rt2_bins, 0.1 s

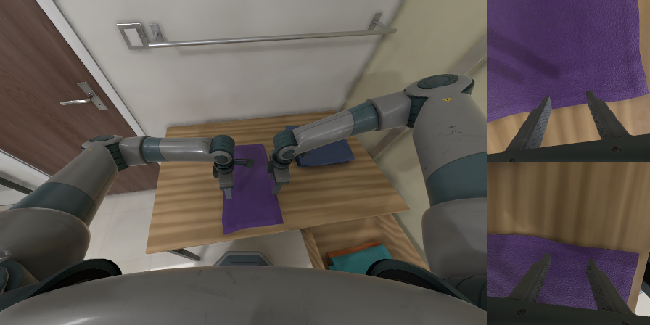R 459 -129 848, 0 0 -100, -100 -9 0, 62. L 440 64 847, 0 0 -100, -100 -9 0, 62. Base. Head 0 54. Camera 128 0 1481, 58 0 -82, 0 -100 0

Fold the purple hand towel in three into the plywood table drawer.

0 126 129 120 128 128 130 131 125 128 120 128 128 132 132 128 128 128 128 128
